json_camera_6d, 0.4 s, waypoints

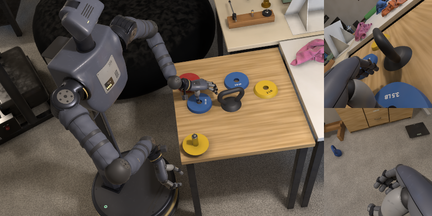R 78 316 1766, 81 33 49, -21 93 -29, 34, tips 15 22 124, 21 71 125, 5 71 125, -13 71 122, -27 74 109. L 243 -62 2118, 43 53 73, -88 44 20, 90, tips 15 6 124, 21 -99 125, 4 -99 125, -12 -100 122, -28 -99 105. Base. Camera 1640, -14 -64 -76
{"right": {"position": [0.078, 0.316, 1.766], "rotation": [0.552, -0.133, -0.823, -0.207, 0.935, -0.290], "gripper": 0.034, "thumb": [0.015, 0.022, 0.124], "index": [0.021, 0.071, 0.125], "middle": [0.005, 0.071, 0.125], "ring": [-0.013, 0.071, 0.122], "little": [-0.027, 0.074, 0.109]}, "left": {"position": [0.243, -0.062, 2.118], "rotation": [0.222, 0.725, -0.652, -0.875, 0.443, 0.195], "gripper": 0.090, "thumb": [0.015, 0.006, 0.124], "index": [0.021, -0.099, 0.125], "middle": [0.004, -0.099, 0.125], "ring": [-0.012, -0.100, 0.122], "little": [-0.028, -0.099, 0.105]}, "base": [0.000, 0.000, 0.000]}

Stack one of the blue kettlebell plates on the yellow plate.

{"right": {"position": [0.078, 0.316, 1.766], "rotation": [0.552, -0.133, -0.823, -0.206, 0.935, -0.289], "gripper": 0.034, "thumb": [0.015, 0.022, 0.124], "index": [0.021, 0.071, 0.125], "middle": [0.005, 0.071, 0.125], "ring": [-0.013, 0.072, 0.122], "little": [-0.027, 0.075, 0.109]}, "left": {"position": [0.231, -0.034, 2.112], "rotation": [0.078, 0.756, -0.649, -0.907, 0.324, 0.268], "gripper": 0.090, "thumb": [0.015, 0.006, 0.124], "index": [0.021, -0.099, 0.125], "middle": [0.004, -0.099, 0.125], "ring": [-0.012, -0.099, 0.122], "little": [-0.028, -0.099, 0.105]}, "base": [0.000, 0.000, 0.000]}
